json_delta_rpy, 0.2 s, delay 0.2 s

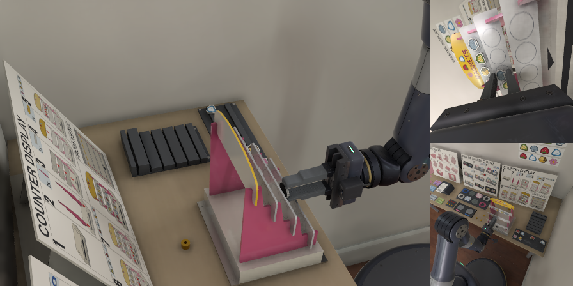R 561 62 114, 99 13 -5, -5 -1 -100, 22. Base. Camera 827 705 788, -15 -75 -65, -98 18 3

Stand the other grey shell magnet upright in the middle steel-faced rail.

{"arm": {"position": {"x": 2.6, "y": 0.0, "z": -0.6}, "rotation": {"roll": 0.3, "pitch": -0.4, "yaw": -0.5}, "grip": 0.34}}
